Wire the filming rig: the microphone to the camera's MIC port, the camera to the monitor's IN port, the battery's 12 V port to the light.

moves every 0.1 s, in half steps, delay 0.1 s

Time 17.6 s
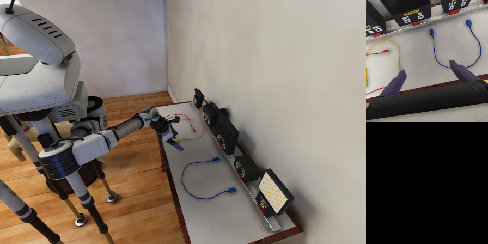C538 R498661406556582513523500403110e409603327

B500474480
B500482487
B500491493
hold
hold
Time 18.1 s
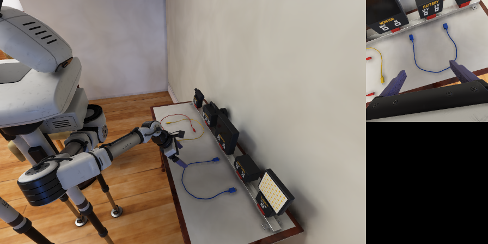C538 R502661387556582510517500402110e409603316

hold
hold
R502502503500502500460
R505506523500510500460e543518502
R510512548500522500460e587516512
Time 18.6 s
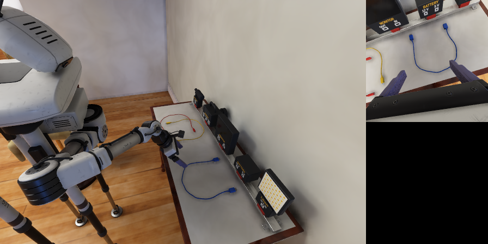C538 R502661388557582509516500401110e412604316

R518520571500534500500e631498537
R520524586498542501460e663504560
R521524595498544501460e673504587
R520524598501544502461
R519524596501544502500
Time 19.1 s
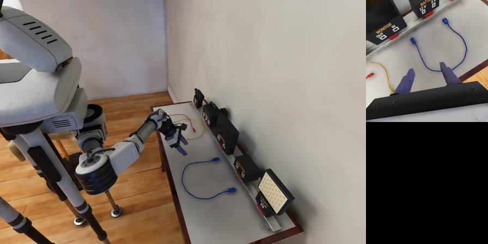C538 R507667409556582490483500401050e451605333

R519524596501546502500
R519524596500546500500
R517526597500544500500e590508640
R516526598501544502500e569502640
R516524598501544502500e555508640
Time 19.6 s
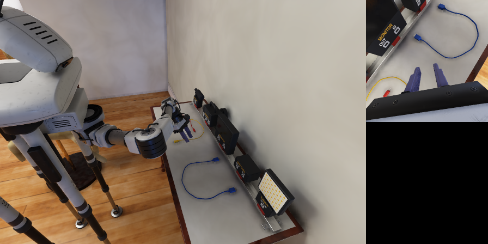C538 R512674434546583469445500416032e478606368

R516524598501544502500
R516526598502544499500e534534629
R516526598502544499500e519518634
R517526600503544501500e507514634
R517524600503544501500e497518633
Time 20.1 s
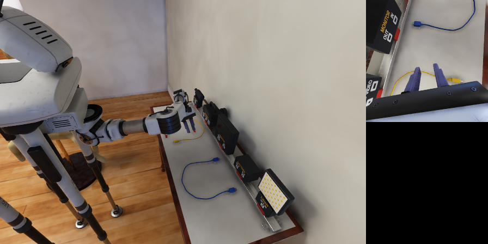C538 R517681460530584454416500445032e486612404

R514526597501542502500e485516633
R513522583502536499500e481518615
R512516565502528499500e481526584
R507508535502516499500
R503504512
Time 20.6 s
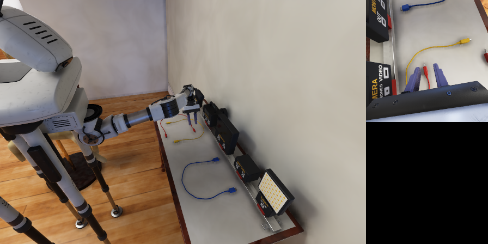C538 R521686481513584448403499476032e482618430

hold
hold
hold
R504514500500496500500
R508526498500494500500
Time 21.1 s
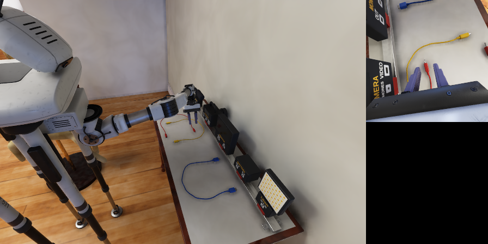C538 R521686481513584448403500476032e482618430

R510538496501492502500
R509542495503492501500
R506538494
R504530495
R502522496
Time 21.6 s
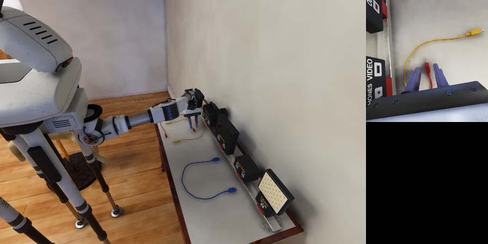C538 R523696480515585449404500471032e483623428

R502518496e500502504
Re499498503
R500502500
hold
R500500500500500500468
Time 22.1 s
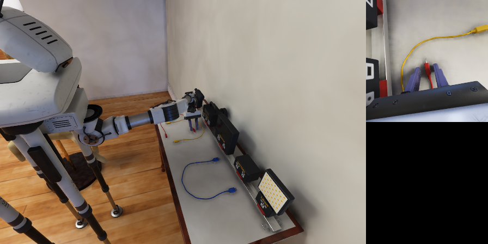C538 R523699480515585449404500471032e483624429

hold
hold
hold
hold
hold
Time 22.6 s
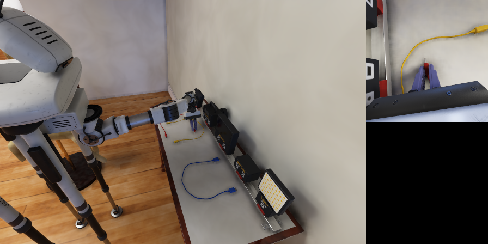C538 R523699479515585449404500471011e483624429

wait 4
R499472505500498500500
R497444514500494500500
R493428535500480500500
R489432556500464500500e484458528
R490446572500452500500
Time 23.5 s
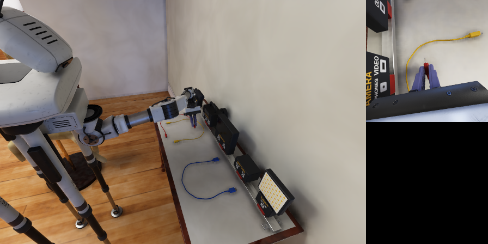C538 R522688484520585451408500461011e481617431

R490462576500446500500
R490476576500444500500
R489480575502442499500e486480520
R490484572502442499500
R491488569500442500500
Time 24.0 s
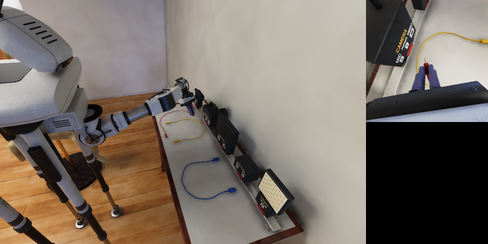C538 R520679504541585467437500422011e478612438

R489496566500442500500
R489500563501444502500e498494501
R491502562503444501500e499492498
R491504562503442501500
R489508558500442500500
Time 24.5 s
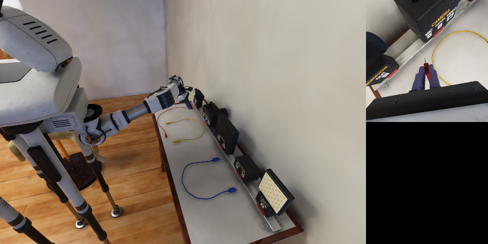C538 R518678521552585492484500401011e477611438

R488510554500444500500
R489510547502452499500e504504495
R492508537503464501500
R495504522501480502500
hold
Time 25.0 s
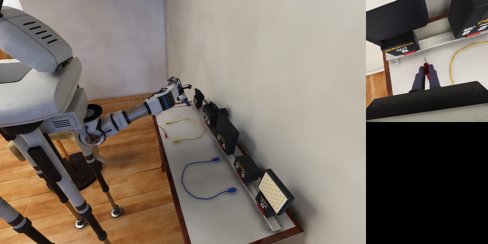C538 R515680533551585514526500403011e478613438

R500500500500498500500
hold
hold
hold
hold
R503504512
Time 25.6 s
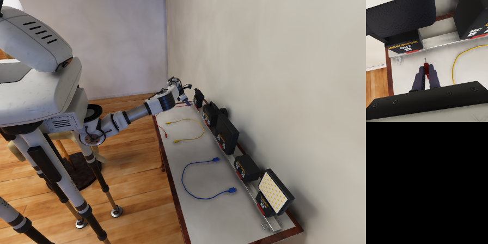C538 R515680534550585515528500404011e478613437

R506508525
R505512535
R504512537
R504512537500502500500
R506510534
